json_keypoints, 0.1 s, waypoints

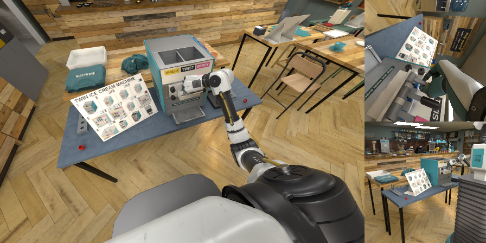R 586 -242 1027, 82 0 -57, -2 100 -3, 1, tips 16 35 124, 16 57 125, 6 45 63, -10 43 56, -22 42 51. Base. Head -20 52. Camera 77 -30 1450, 56 -21 -80, -34 -94 1
{"arm": {"points": [487.1, -242.3, 1095.5, 586.0, -252.0, 1027.5, 585.5, -231.4, 1026.9], "thumb": [15.7, 35.2, 124.4], "index": [16.0, 56.9, 125.2], "middle": [6.4, 44.9, 62.8], "ring": [-10.4, 43.2, 56.1], "little": [-22.0, 42.0, 50.8]}, "base": [0.0, 0.0, 0.000], "head": [-0.349, 0.902]}

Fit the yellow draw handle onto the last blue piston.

{"arm": {"points": [482.0, -242.2, 1091.7, 583.4, -251.7, 1027.4, 583.0, -231.7, 1026.9], "thumb": [16.1, 49.5, 119.5], "index": [18.8, 42.1, 119.6], "middle": [6.3, 44.9, 62.7], "ring": [-10.7, 42.8, 55.6], "little": [-21.3, 41.2, 50.8]}, "base": [-0.4, 0.5, 0.000], "head": [-0.360, 0.901]}
